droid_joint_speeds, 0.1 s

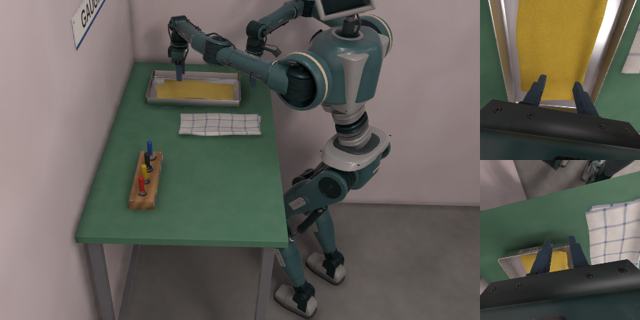R joints 97 14 -96 104 -85 84 49, 377 15 104, 0 0 -100, -65 76 0, 32. L joints 93 8 -103 33 102 -85 -122, 640 144 86, 0 0 -100, -55 83 0, 50. Torso joints 350. Base. Camera -643 1420 1037, 48 -64 -60, -78 -63 5

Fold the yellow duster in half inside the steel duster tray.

[0.00, 0.00, 0.00, 0.00, 0.00, 0.00, 0.00, 0.71, 0.01, 0.06, 0.00, 0.08, -0.01, 0.00, 0.02, 0.55, 0.000, 0.000, 0.000, 0.00]
